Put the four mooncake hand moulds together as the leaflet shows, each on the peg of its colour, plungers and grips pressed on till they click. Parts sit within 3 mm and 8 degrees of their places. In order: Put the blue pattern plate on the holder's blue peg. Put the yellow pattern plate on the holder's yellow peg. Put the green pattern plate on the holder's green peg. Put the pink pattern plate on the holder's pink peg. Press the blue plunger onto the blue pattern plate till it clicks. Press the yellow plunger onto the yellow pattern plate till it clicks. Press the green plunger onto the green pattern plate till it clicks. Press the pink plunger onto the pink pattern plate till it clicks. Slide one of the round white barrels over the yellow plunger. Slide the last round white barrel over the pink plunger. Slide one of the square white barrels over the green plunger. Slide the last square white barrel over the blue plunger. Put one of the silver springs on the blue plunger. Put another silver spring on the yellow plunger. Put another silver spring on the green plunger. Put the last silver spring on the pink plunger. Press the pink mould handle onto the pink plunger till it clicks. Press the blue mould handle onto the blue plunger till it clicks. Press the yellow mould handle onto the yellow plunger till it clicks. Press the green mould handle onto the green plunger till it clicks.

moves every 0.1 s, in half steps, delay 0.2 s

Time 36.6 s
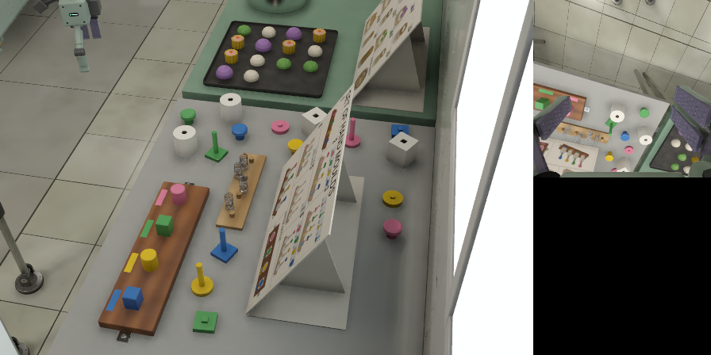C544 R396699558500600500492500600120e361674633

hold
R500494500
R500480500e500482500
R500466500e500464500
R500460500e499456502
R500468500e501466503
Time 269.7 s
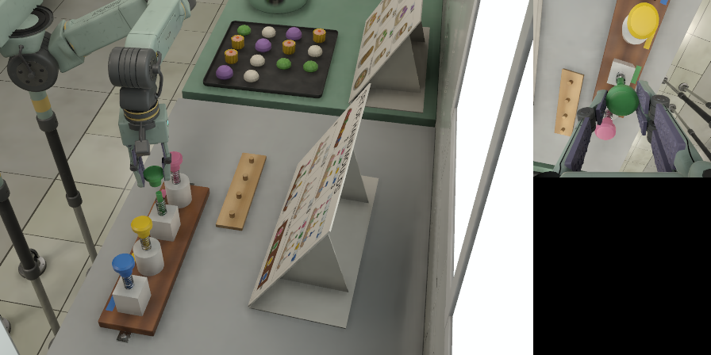C544 R437723486500600501400500491037e441675576

hold
hold
R502512501
R502522501
R500524500
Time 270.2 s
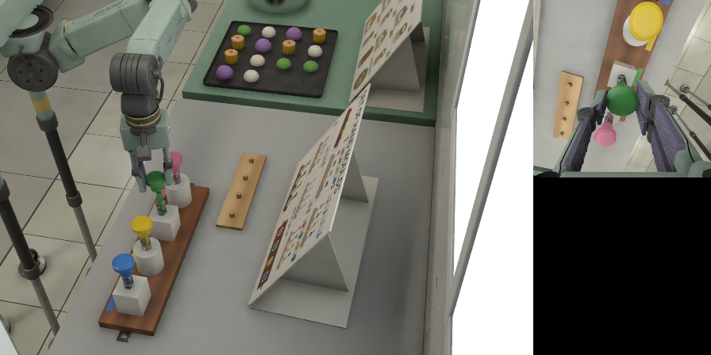C544 R437725486500600500400500491037e441677576

R500520500
R500520500
R500520500
R500518500
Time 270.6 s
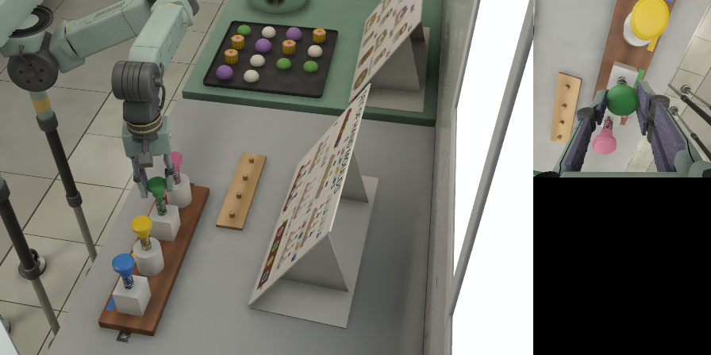C544 R437729487500600500400500491037e442678576

R500518500
R500520500
R500526500
R502526501
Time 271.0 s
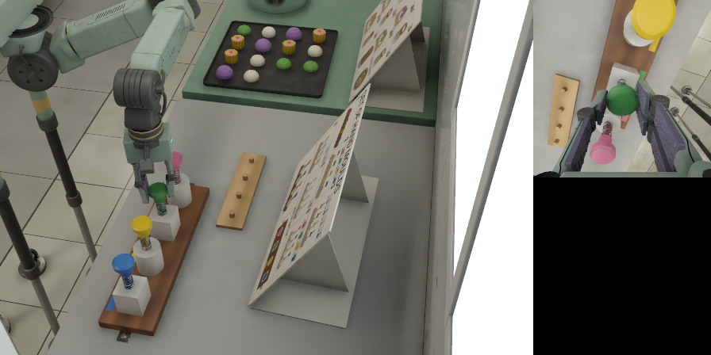C544 R437732486500600500400500491037e443680576

R502524501502500501500
R502516501
R500506500
R500498500
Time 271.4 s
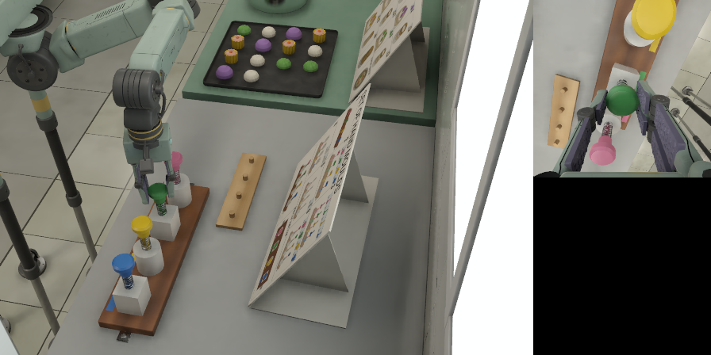C544 R437733486501600499400501491037e443680576

R499492502
R499492502
hold
hold
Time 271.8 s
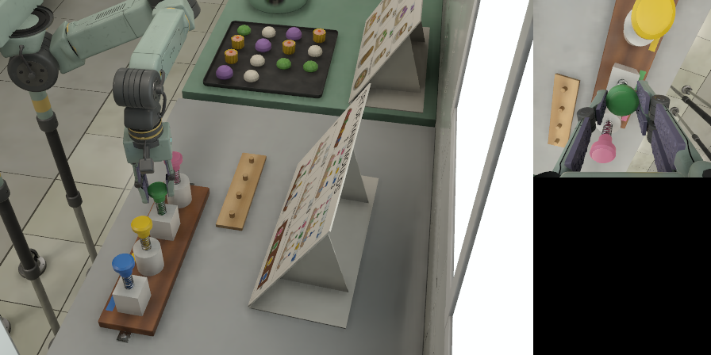C544 R437732487500600500400500491037e443680576

hold
R500504500
R500508500
R500508500
hold
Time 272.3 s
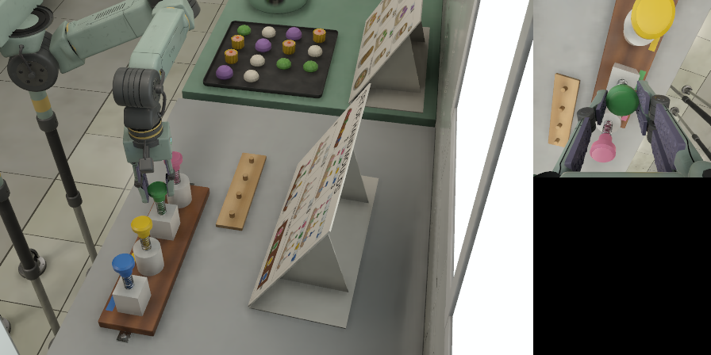C544 R437732487500600500400500491037e443680576

hold
R500502500500500500525
hold
hold
hold
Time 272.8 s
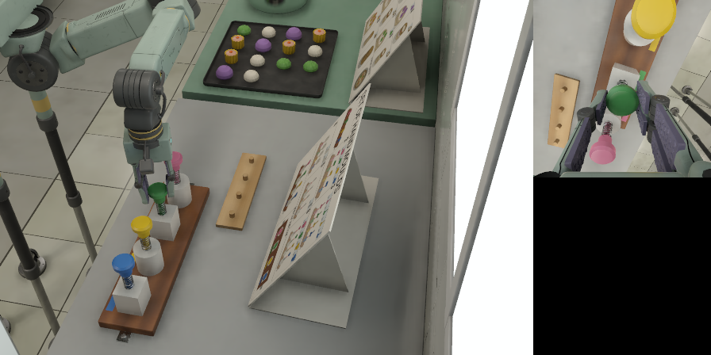C544 R437733487501600500400501491037e443680576

hold
hold
hold
hold
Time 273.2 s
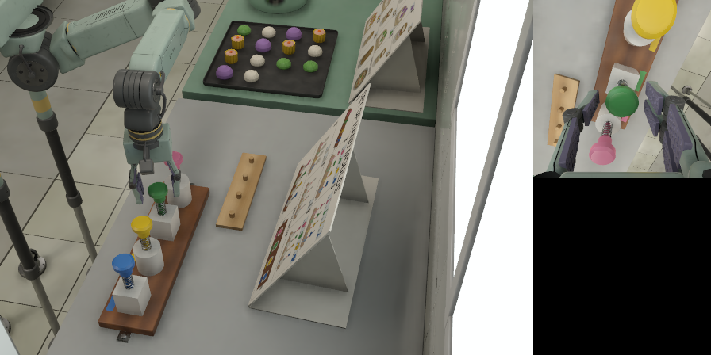C544 R437733487501600500400501491063e443680576

R500488500
R500468500
R497446501
R496426500
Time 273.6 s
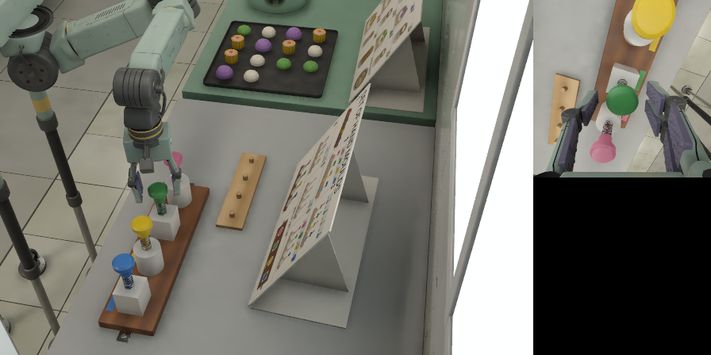C544 R437730487500600500400500491062e442679576

R486418503
R473418507e485468493
R460430508e495490490
R449450511e499498490
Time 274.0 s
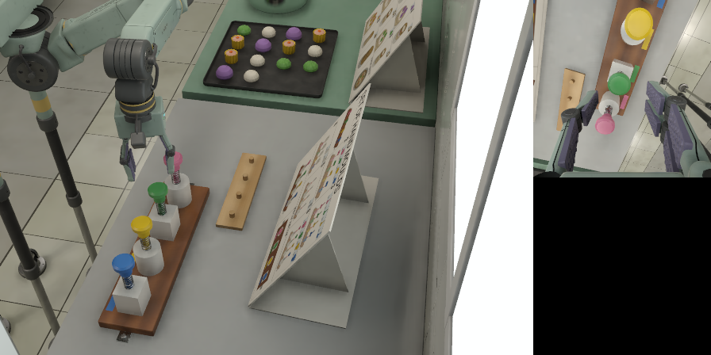C544 R435715487501600500400501491062e440673576

R449474511
R459488510
R475496506
R490500501
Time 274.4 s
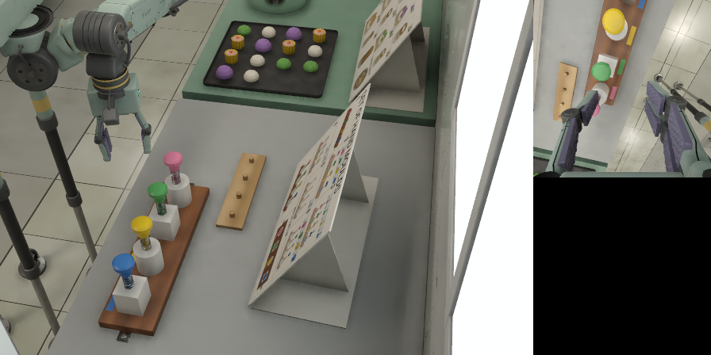C544 R425706489501600500400501492062e439671575

hold
hold
hold
hold
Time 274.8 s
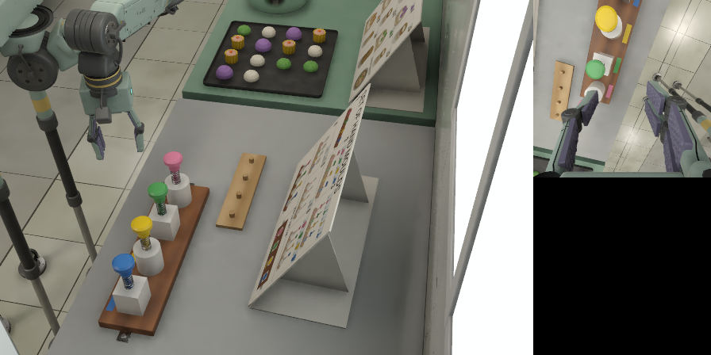C544 R422706490501600500400501491062e438670575

hold
hold
hold
hold
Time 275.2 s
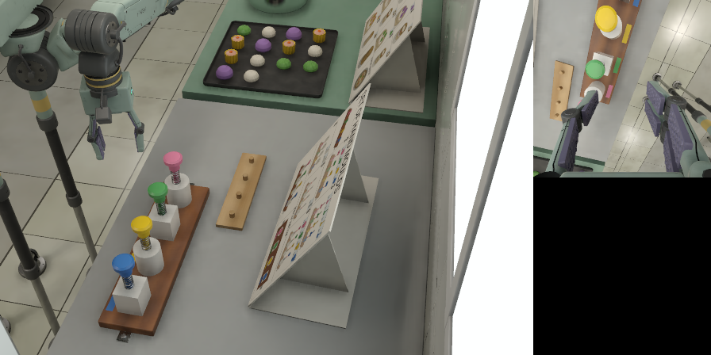C544 R422706490501600500400501491062e438670575

hold
hold
hold
hold
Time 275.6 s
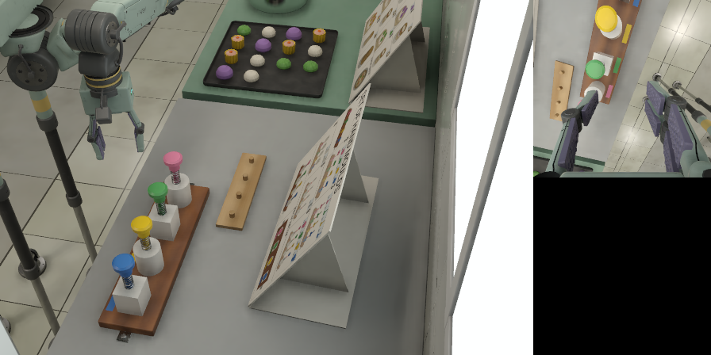C544 R423706490501600500400501491062e438670575

done
